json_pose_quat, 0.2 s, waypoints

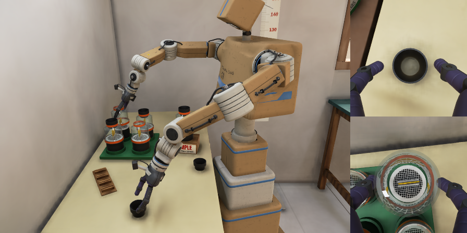R 618 -257 943, 48 -22 -85, -41 -91 1, 84, tips 0 -52 146, 0 48 147. L 571 343 820, 53 0 -85, 0 -100 0, 74, tips 0 45 146, 0 -45 146. Base. Camera 565 1092 1431, -17 -91 -37, -98 20 -4
{"right": {"position": [0.618, -0.257, 0.943], "rotation": [0.061, 0.941, -0.200, 0.267], "gripper": 0.084, "thumb": [0.000, -0.052, 0.146], "index": [0.000, 0.048, 0.147]}, "left": {"position": [0.571, 0.343, 0.820], "rotation": [0.001, -0.961, 0.001, -0.275], "gripper": 0.074, "thumb": [0.000, 0.045, 0.146], "index": [0.000, -0.045, 0.146]}, "base": [0.000, 0.000, 0.000]}

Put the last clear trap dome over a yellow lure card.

{"right": {"position": [0.618, -0.258, 0.926], "rotation": [0.060, 0.940, -0.198, 0.269], "gripper": 0.069, "thumb": [0.000, -0.033, 0.145], "index": [0.000, 0.022, 0.144]}, "left": {"position": [0.571, 0.343, 0.821]}}
